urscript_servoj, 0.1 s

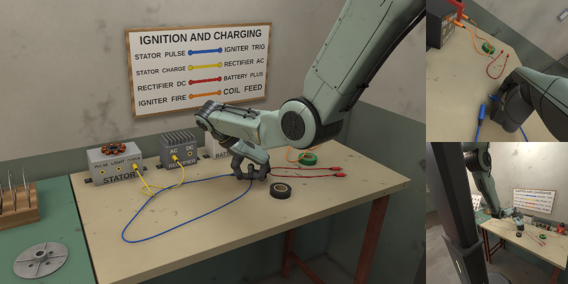R joints -7 18 63 -33 -102 126, 529 -68 -3, 3 -5 -100, -48 -87 3, 0, tips 22 44 127, 25 67 129, 8 53 82, -13 48 73. Torso joints 796. Base. Camera -225 502 562, 79 -45 -42, -49 -87 1
servoj([-0.1221, 0.3055, 1.1042, -0.5684, -1.7773, 2.1999])
rq_move(255)
set_thumb([0.022, 0.044, 0.127])
set_index([0.025, 0.067, 0.129])
set_middle([0.008, 0.053, 0.082])
set_ring([-0.013, 0.048, 0.073])
set_torso([0.796])
set_base([0.000, 0.000, 0.0000])

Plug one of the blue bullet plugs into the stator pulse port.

servoj([-0.1219, 0.3067, 1.1007, -0.5678, -1.7759, 2.2000])
set_thumb([0.025, 0.064, 0.115])
set_index([0.030, 0.046, 0.116])
set_middle([0.008, 0.053, 0.079])
set_ring([-0.013, 0.049, 0.070])
set_base([0.000, 0.000, 0.0003])
